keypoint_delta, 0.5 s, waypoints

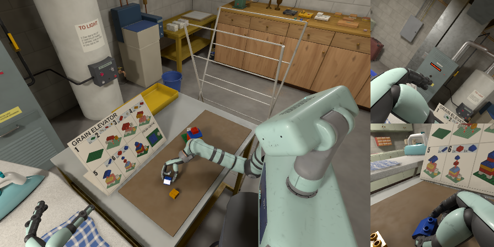R -94 869 562, -21 63 -74, -96 0 27, 19, tips 13 17 104, 13 61 106, 5 37 62. L -240 398 193, 7 13 99, 100 -3 -7, 81, tips 13 10 103, 18 -89 104, 3 -89 105. Base. Camera 893, -1 68 74, 100 1 0

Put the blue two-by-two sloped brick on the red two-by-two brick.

R500489500483500506516500497t501514497i502484496m500500498 L500500500500500500500500500 B500500500
